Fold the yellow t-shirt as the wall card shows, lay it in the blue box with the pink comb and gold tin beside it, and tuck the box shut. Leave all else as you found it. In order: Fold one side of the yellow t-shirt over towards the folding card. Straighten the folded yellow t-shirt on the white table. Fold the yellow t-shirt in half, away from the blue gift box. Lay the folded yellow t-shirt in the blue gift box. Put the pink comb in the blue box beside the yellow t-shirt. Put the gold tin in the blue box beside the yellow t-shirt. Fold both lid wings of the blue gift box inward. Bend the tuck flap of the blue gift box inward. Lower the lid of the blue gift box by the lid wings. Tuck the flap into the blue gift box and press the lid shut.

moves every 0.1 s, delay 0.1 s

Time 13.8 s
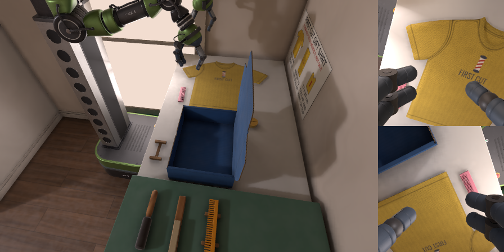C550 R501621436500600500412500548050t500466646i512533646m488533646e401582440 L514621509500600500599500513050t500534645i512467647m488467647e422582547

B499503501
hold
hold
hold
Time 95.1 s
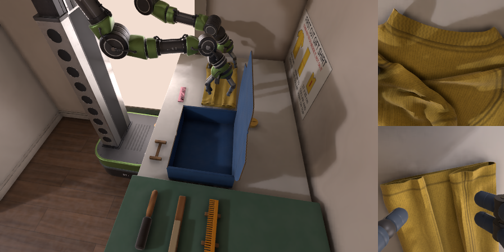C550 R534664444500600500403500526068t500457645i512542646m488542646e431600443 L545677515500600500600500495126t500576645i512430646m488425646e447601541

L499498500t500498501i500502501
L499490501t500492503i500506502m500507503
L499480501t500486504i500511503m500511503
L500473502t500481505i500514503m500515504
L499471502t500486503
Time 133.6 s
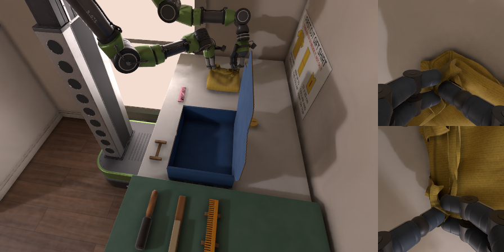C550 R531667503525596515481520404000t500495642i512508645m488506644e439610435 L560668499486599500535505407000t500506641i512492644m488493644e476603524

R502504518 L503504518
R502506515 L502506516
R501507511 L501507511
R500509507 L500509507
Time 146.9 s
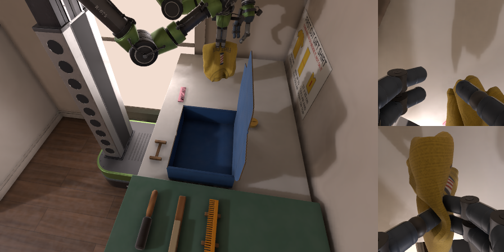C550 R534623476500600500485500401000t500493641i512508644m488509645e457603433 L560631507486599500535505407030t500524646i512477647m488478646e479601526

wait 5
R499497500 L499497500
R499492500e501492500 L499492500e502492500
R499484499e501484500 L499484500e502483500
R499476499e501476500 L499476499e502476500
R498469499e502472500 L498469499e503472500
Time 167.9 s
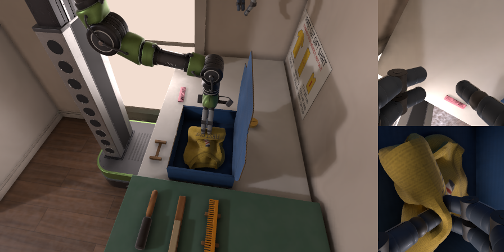C550 R517660383490579440487439422000t500493641i512508644m488510645e437579415 L560599507486599500535505407030t500524646i512477647m488478646e479568526

R500502509
R501502510502500499500
R501503511
R501504511502500499500
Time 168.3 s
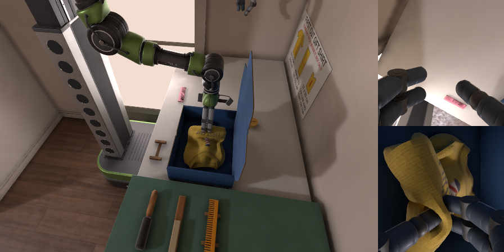C550 R517660386491580441487440421000t500493641i512508644m488510645e438579415 L560599507486599500535505407030t500524646i512477647m488478646e479568526

R500505511503500500500
R501506510504500500500
R501507509505500499500
R501507508505500499500
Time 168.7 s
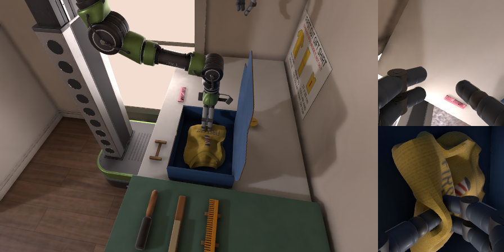C550 R518663390491582444487443419000t500493641i512508644m488510645e439579415 L560599507486599500535505407030t500524646i512477647m488478646e479568526

R500507507504500499500
R500507505503500499500
hold
hold
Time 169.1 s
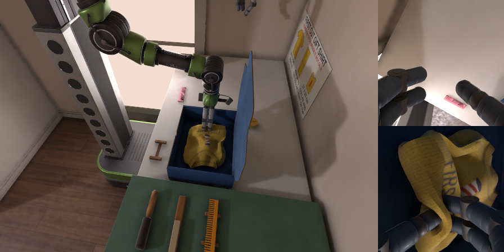C550 R518665392492585447486447416000t500493641i512508644m488510645e439579415 L560599507486599500535505407030t500524646i512477647m488478646e479568526

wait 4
Rt500516492
R498499499i500486494m500485493
Rt500511496i500490496m500489495
R498498498t500499501i500500499m500499499
Rt500491503i500507501m500505501
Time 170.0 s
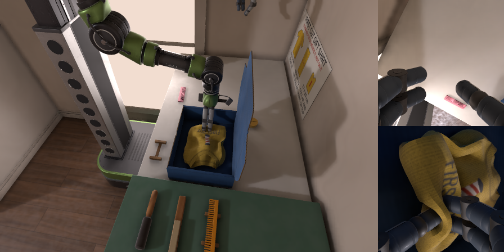C550 R518665392492585448486447416000t500493642i512509645m488510645e439579415 L560599507486599500535505407030t500524646i512477647m488478646e479568526

R499498498t500488504i500509502m500508502
R499498498t500487503i500510502m500509501
R499498498t500493501i500506501
R499498498t500495500i500505500m500505500
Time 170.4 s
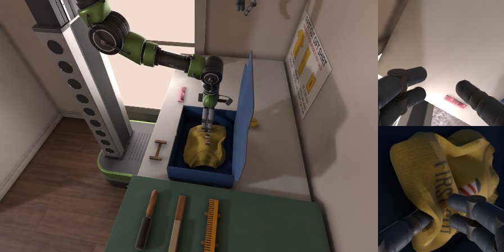C550 R518665391492585448486447416017t500482645i512517646m488516647e439579415 L560599507486599500535505407030t500524646i512477647m488478646e479568526

R499497499t500498500
R499493501501500500500
R499489503502500500500
R499485505
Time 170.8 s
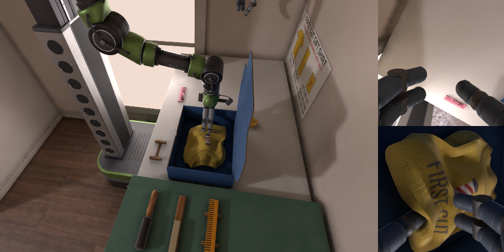C550 R518664391492585448486447416026t500478646i512521646m488521647e438579415 L560599507486599500535505407030t500524646i512477647m488478646e479568526

R500482505503500499500
R500480505504500499500
R500479503506500499500
R499479502508500499500
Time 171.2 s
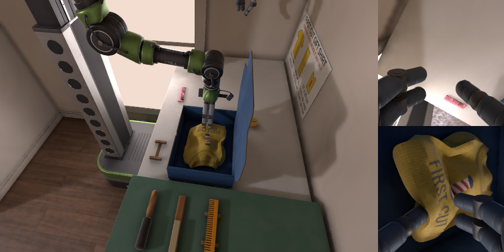C550 R518658393493587451486451414026t500478646i512521646m488521647e436580415 L560599507486599500535505407030t500524646i512477647m488478646e479568526

R499480501509500499500
R499481501509500499500
R499483500508500499500
R499485500507500499500
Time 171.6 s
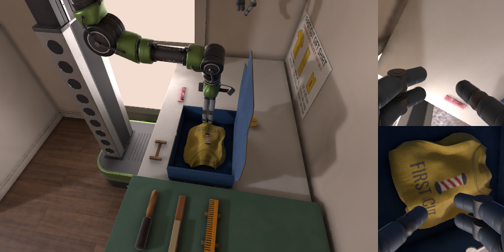C550 R518652393493591459486459410026t500478646i512521646m488521647e435580414 L560599507486599500535505407030t500524646i512477647m488478646e479568526

R499488500506500499500
R499492500504500499500
hold
hold
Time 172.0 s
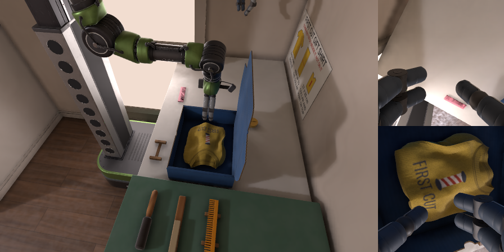C550 R518648394495594466485466407026t500478646i512521646m488521647e434580413 L560599507486599500535505407030t500524646i512477647m488478646e479568526

hold
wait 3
R498499496501504499500t500499500m500501500
R497499493502507498500t500498500i500502500m500502500
R497499490503511497500
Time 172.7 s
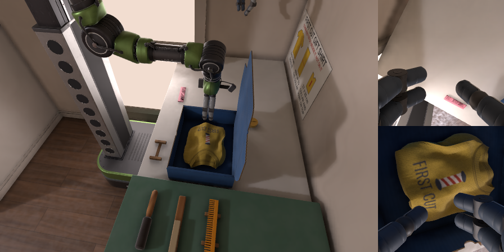C550 R518648393495594467483467407027t500477646i512521646m488521647e434580413 L560599507486599500535505407030t500524646i512477647m488478646e479568526

R497499488504512496500t500498500i500502500m500502500
R497499487504514495500
R497499486504515495500t500498500i500502500m500502500
R497499486505516495500m500502500
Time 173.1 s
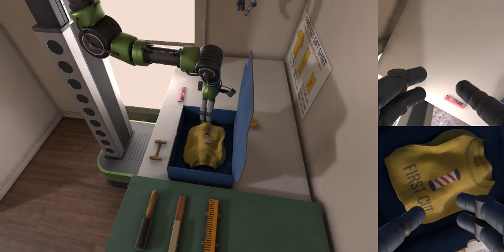C550 R518648389494596472468472409031t500475646i512524647m488523647e432581412 L560599507486599500535505407030t500524646i512477647m488478646e479568526

R496499486505517495500t500497500i500503500m500503500
R496500486505518494500t500498500
R496500486505519494500t500497500i500503500m500503500
R496499485506519494500
